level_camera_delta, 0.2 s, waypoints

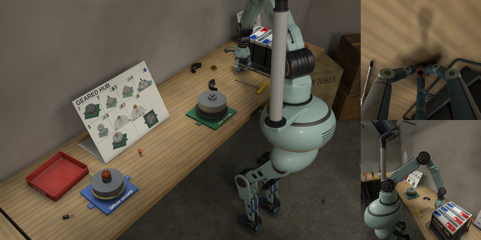R 339 1116 1834, 0 100 0, 62 0 78, 22, tips 0 -20 146, 17 9 146, -16 9 145. Base. Camera 1133, -1 63 77, 100 1 0

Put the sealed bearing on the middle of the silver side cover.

R496480494501499500485t500510496i487493493m512493494 B501500500
